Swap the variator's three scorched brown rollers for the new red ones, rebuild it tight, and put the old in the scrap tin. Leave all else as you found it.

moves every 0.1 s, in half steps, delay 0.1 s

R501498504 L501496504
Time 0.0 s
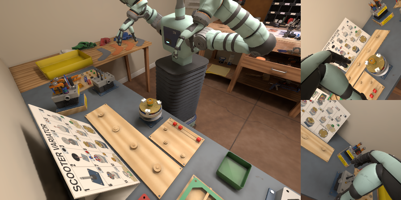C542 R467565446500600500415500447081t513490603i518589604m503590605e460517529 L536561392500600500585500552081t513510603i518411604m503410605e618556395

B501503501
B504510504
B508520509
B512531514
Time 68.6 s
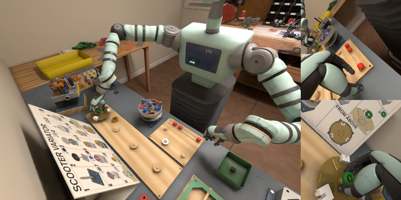C542 R424639384499600499424498435023t512520604i520555605m505556605e454555462 L558631331501600499572499431014t513480605i513442606m506464562e641609325

L467496549
L481498531
L492496516
hold
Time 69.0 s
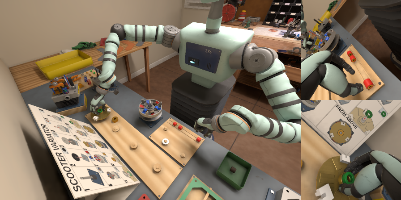C542 R424639384499600499424498435023t512520604i520555605m505556605e454555462 L553631339500600500572500431014t513480605i513442606m506464562e636611325

hold
L502498500
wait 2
L502512500
L502528500
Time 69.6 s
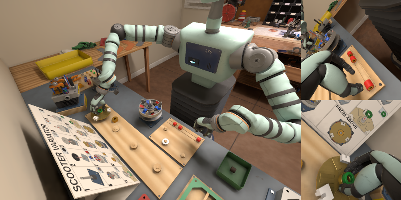C542 R424639384499600499424498435023t512520604i520555605m505556605e454555462 L552631338500600500572500431014t513480605i513442606m506464562e636612325

L502540502
L502544502500498500500t500497500i500505500
L502534500t500494500i500507500
L502522502i500507500
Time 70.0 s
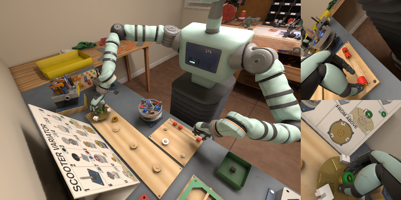C542 R424639384499600499424498435023t512520604i520555605m505556605e454555462 L552641338500600501573500431012t513478605i513444606m506464562e637616330

L502510502t500495500i500507500
Lt500500499
Lt500494498i501508497m500500499
Lt501487496i502513494m500500497
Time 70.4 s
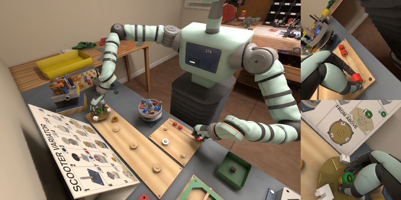C542 R424639384499600499424498435023t512520604i520555605m505556605e454555462 L552643338500600500573500432007t513476605i513449607m506464562e637617330

Lt502482494i503516493
Li503515494m500500497
L502490502m500500497e494504502
L502478502
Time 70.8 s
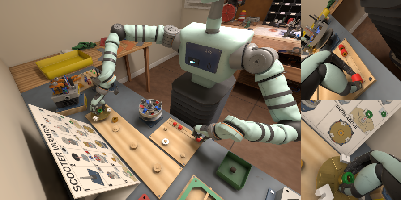C542 R424639384499600499424498435023t512520604i520555605m505556605e454555462 L553643338500600500573500432005t513474604i514450605m506463559e637618331

L500464502m500500497
L498448504500502500500
L482440514500508502500
L455440531500520502500t502484495m500500498
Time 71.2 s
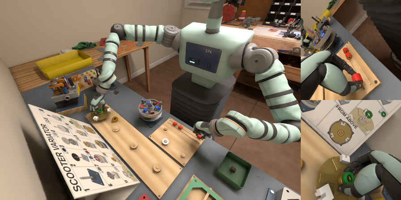C542 R424639384499600499424498435023t512520604i520555605m505556605e454555462 L552634339500600500572500431005t513474604i515450605m506463555e634612325

L433444546500528500500e399478463
L423450552500530500500e383480473
L421454552500532500500m500499499e381478483
L423454552500532500500e382472493
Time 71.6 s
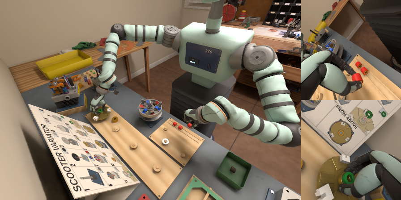C542 R424639384499600499424498435023t512520604i520555605m505556605e454555462 L537623348500600500556500417005t513474604i515450605m506463554e610607319

L425454554500532502500e384470503
L425454552500532502500e386466511
L423458552500532502500e387464521
L421462554500532502500e391462533
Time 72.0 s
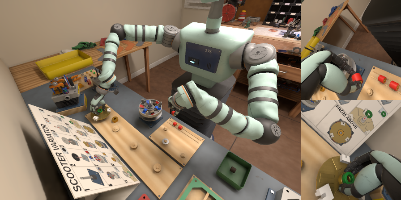C542 R424639384499600499424498435023t512520604i520555605m505556605e454555462 L519614360501600500534499406005t513474604i515450605m506462553e585599321

L419470554500534502500e393464545
L420480556500534502500t503484495
L421490554500532502500
L425494550500532502500
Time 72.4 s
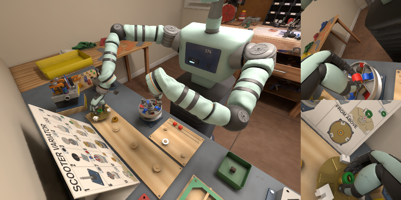C542 R424639384499600499424498435023t512520604i520555605m505556605e454555463 L501609372501600500508500400005t513474604i515450605m506462553e562590332

L441496542500526502500
L463496529500516504500
L480498515500508504500
hold
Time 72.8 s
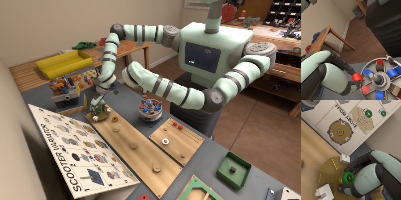C542 R424639384499600499424498435023t512520604i520555605m505556605e454555462 L489609380500600500491500400005t513474604i515450605m506462553e551584343

hold
hold
L504496500
hold
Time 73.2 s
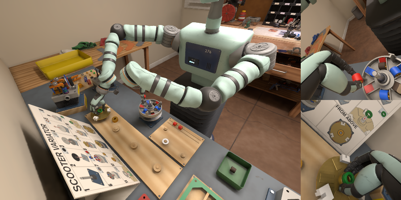C542 R424639384499600499424498435023t512520604i520555605m505556605e454555462 L488609380500600500491500400005t513474604i515450605m506462553e551584343

hold
L506496498t503483495
hold
hold
hold
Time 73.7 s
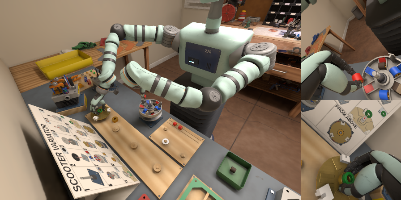C542 R424639384499600499424498435023t512520604i520555605m505556605e454555462 L488608380500600500491500400005t514474604i515450605m506462553e552584343

L504508502500506500500
L504522502500510500500
L502536502500516500500
L502544502500520500500
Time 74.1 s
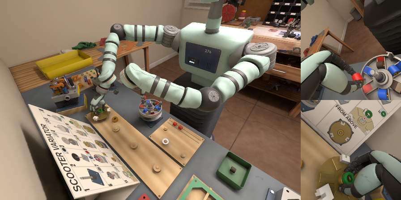C542 R424639384499600499424498435023t512520604i520555605m505556605e454555462 L488612380500600500486500401005t514474604i515450606m506462553e551586345

L502540502500516500500
L504532502500512502500
L504522500
L504516500500502500500t502488496i501512496
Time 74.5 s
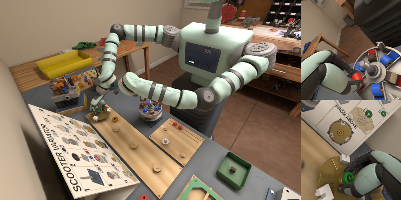C542 R424639384499600499424498435023t512520604i520555605m505556605e454555462 L488621380500600500474500403005t514474604i515450606m506462553e550589348

L504514500t501496499i500504499
L504512500t500501500i500499500
hold
L504498502t500502500i500499500
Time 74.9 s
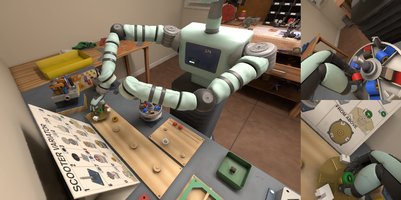C542 R424639384499600499424498435023t512520604i520555605m505556605e454555462 L488625380500600500474500403008t514476605i514448606m506462553e550591349

Lt500502500i500498500
Lt500505500i500494500m500500501
Lt499504500i499494500m500501505
Lt499502500m500500505
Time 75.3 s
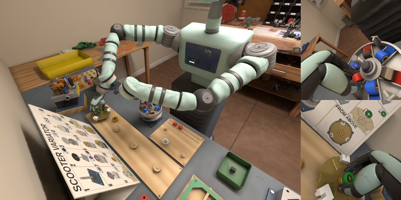C542 R424639384499600499424498435023t512520604i520555605m505556605e454555462 L488625380500600500474500403013t514479605i514444606m506462554e550591349

Lt499500500m500500505
Lm500500505
L504494500i499500499
L504484500
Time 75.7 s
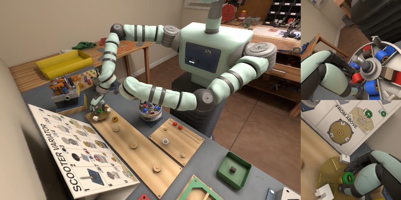C542 R424639384499600499424498435023t512520604i520555605m505556605e454555462 L488625380500600500474500403015t513480605i513441606m506463561e550591349

L504472500
L504460500500492500500
L506454500500482500500
L510452502500474502500
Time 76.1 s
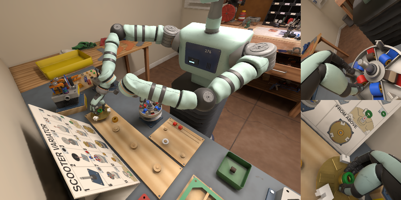C542 R424639384499600499424498435023t512520604i520555605m505556605e454555462 L488619380500600500478500402015t513480605i513442605m506463562e551588346

L512456502500468502500e517504476
L516470504500466500500e521514477
L520486505502464500500
L522494503502464500500
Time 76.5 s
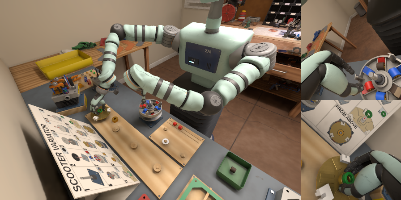C542 R424639384499600499424498435023t512520604i520555605m505556605e454555462 L490611381500600499503500400015t513480605i513442605m506463562e556591340

L524496503500466500500
L524496505500466500500
L522496505502466500500
L522498505502466500500
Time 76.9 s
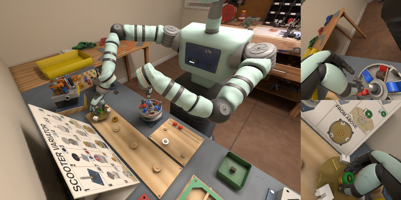C542 R424639384499600499424498435023t512520604i520555605m505556605e454555462 L495611382499600500529500404015t513480605i513442605m506463562e563595334

L524498503500464500500
L524498505500464500500
L524498505502466500500e524516489
L522502503502468500500e522518491
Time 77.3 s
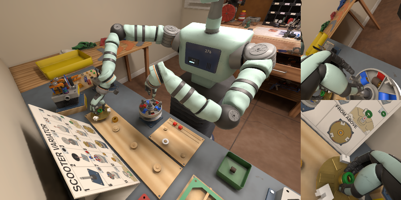C542 R424639384499600499424498435023t512520604i520555605m505556605e454555462 L499611383499600500554500416015t513480605i513442605m506463562e569598331

L520510503500468500500e522518493
L516532504500478498500e522528501
L510548502500490500500
L506544502500496500500
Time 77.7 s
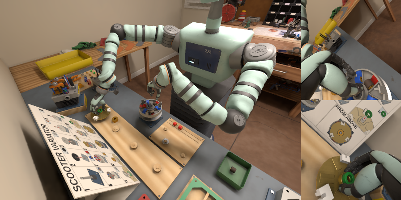C542 R424639384499600499424498435023t512520604i520555605m505556605e454555462 L502616383500600500569500428015t513480605i513442605m506463562e574604331

L504532500t500497500i500502500
L504522500t499494500i500504500
L504518502
Lt500495500i500504500
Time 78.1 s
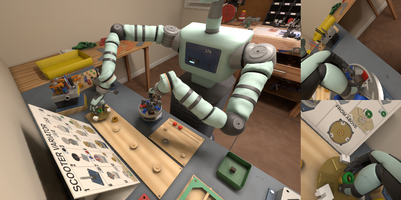C542 R424639384499600499424498435023t512520604i520555605m505556605e454555462 L503624384500600500570500429010t513476605i513444605m506463562e576608332

L502500500t500495500i500504500
Lt500500499i500504500
Lt500498499i500501500
Lt501492497i501506498m500500499
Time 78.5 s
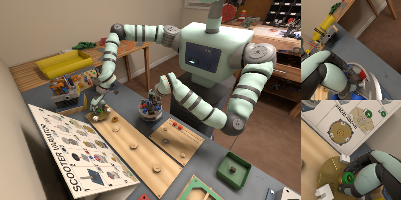C542 R424639384499600499424498435023t512520604i520555605m505556605e454555462 L502625384500600500570500429007t513475605i513447605m506463562e576608332

Lt501485496i502511496m500500497
L504492500t502482494i503514494
L504480500i502514495m500500497
L504466500t501484495m500500497
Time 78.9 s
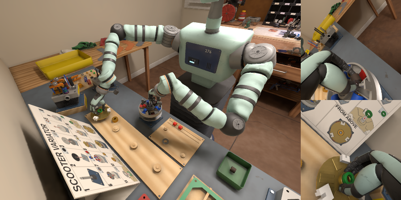C542 R424639384499600499424498435023t512520604i520555605m505556605e454555462 L502624383500600500570500429004t513472604i514448605m506463559e575607332

L504456500
L510450492t501485495m500500497e494474486
L523450477e509476478
L541466457500498500500e535484467
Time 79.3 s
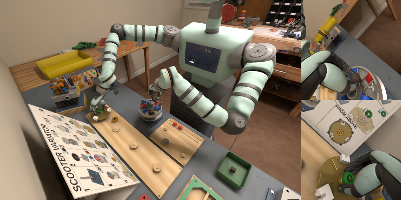C542 R424639384499600499424498435023t512520604i520555605m505556605e454555462 L504615382500600500570500429004t513472604i513447605m506463556e575601328

L558488436m500500498e565498460
L570504424500498500500e583510462
L572512420e591512467
L570516420e593510475
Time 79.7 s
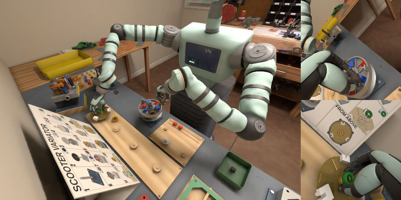C542 R424639384499600499424498435023t512520604i520555605m505556605e454555462 L516613368499600500571501430004t513472604i513447605m506463554e592602320

L570516422e594506481
L570516422e592504487
L570516422e590502494
L570518420e588500498
